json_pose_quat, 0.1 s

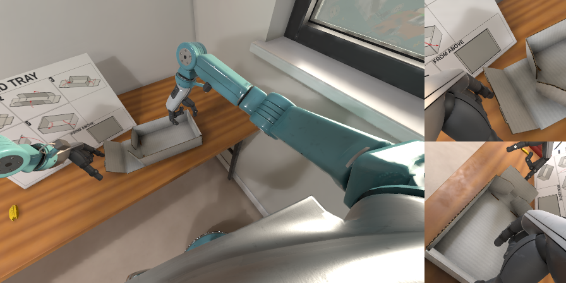R 570 -83 99, 1 -24 -97, -1 97 -24, 39, tips 15 11 124, 15 88 125, 6 43 74. L 499 236 70, -22 -34 -91, -96 -11 27, 68, tips 15 10 124, 15 -103 125, 6 -43 75. Base. Camera 153 -27 526, 53 -21 -82, -37 -93 0
{"right": {"position": [0.570, -0.083, 0.099], "rotation": [0.002, -0.007, 0.993, -0.121], "gripper": 0.039, "thumb": [0.015, 0.011, 0.124], "index": [0.015, 0.088, 0.125], "middle": [0.006, 0.043, 0.074]}, "left": {"position": [0.499, 0.236, 0.070], "rotation": [0.208, 0.743, -0.635, 0.027], "gripper": 0.068, "thumb": [0.015, 0.010, 0.124], "index": [0.015, -0.103, 0.125], "middle": [0.006, -0.043, 0.075]}, "base": [0.000, 0.000, 0.000]}

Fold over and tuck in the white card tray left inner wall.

{"right": {"position": [0.564, -0.043, 0.107], "rotation": [0.000, 0.006, 0.998, -0.064], "gripper": 0.038, "index": [0.015, 0.084, 0.125], "middle": [0.006, 0.044, 0.074]}, "left": {"position": [0.500, 0.240, 0.039], "rotation": [0.239, 0.748, -0.619, 0.031], "gripper": 0.067, "thumb": [0.015, 0.009, 0.124]}}
